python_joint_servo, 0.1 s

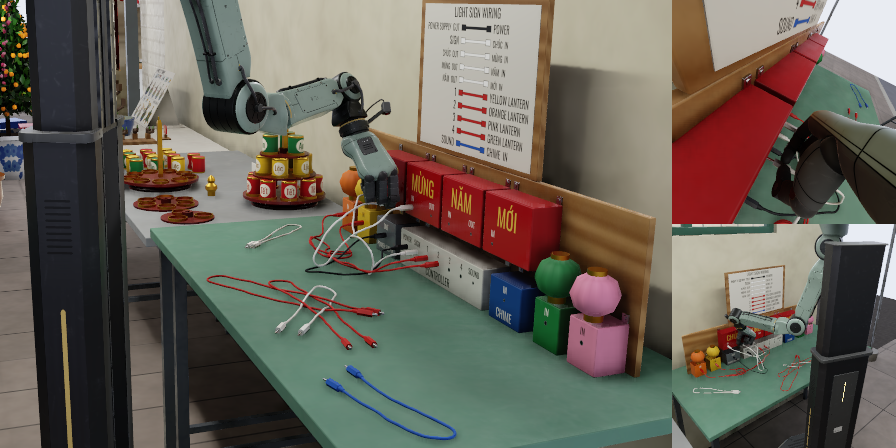R joints -54 12 85 -29 -101 122, 444 328 123, 13 24 -96, 38 -91 -18, 0, tips 23 43 128, 25 65 131, 8 55 75, -14 52 67. Torso joints 834. Base. Camera 313 -1598 546, 1 97 -23, 100 -1 2
arm.servo_j([-0.950, 0.207, 1.482, -0.509, -1.768, 2.132])
arm.gripper.move(0.000)
arm.move_thumb(0.023, 0.043, 0.128)
arm.move_index(0.025, 0.065, 0.131)
arm.move_middle(0.008, 0.055, 0.075)
arm.move_ring(-0.014, 0.052, 0.067)
torso.move(0.834)
base.move(0.000, 0.000, 0.000)

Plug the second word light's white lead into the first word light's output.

arm.servo_j([-0.949, 0.211, 1.479, -0.509, -1.766, 2.132])
arm.move_thumb(0.026, 0.060, 0.119)
arm.move_index(0.028, 0.050, 0.122)
arm.move_middle(0.008, 0.054, 0.075)
